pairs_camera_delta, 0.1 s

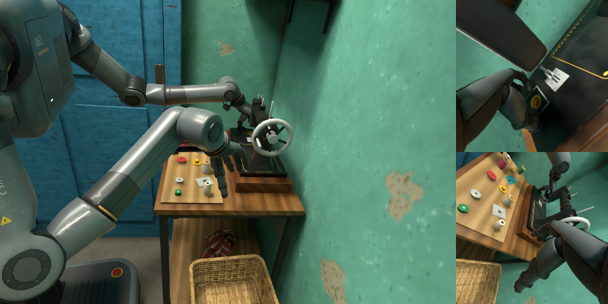R 6 73 700, 24 88 42, 26 -47 84, 96, tips 17 -13 122, 29 106 123, 6 107 125, -18 107 121. L 96 -90 1135, -3 77 64, -100 -7 5, 22, tips 17 -20 107, 26 -73 109, 6 -44 75, -13 -41 67. Base. Camera 548, 10 -86 -50

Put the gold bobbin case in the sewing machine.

R: position x=+0 y=+0 z=+0 thumb thumb_x=+0 thumb_y=+0 thumb_z=+0 index index_x=+0 index_y=+0 index_z=+0 middle middle_x=+0 middle_y=+0 middle_z=+0 ring ring_x=+0 ring_y=+0 ring_z=+0 | L: position x=-1 y=+1 z=+0 rotation rx=+0.1 ry=-0.1 rz=+0.0 grip=+3 thumb thumb_x=+0 thumb_y=+3 thumb_z=+1 index index_x=+0 index_y=-1 index_z=+1 middle middle_x=+0 middle_y=+0 middle_z=+0 ring ring_x=+0 ring_y=+0 ring_z=+0 | base forward=+0 left=+0 turn_left=+0.0
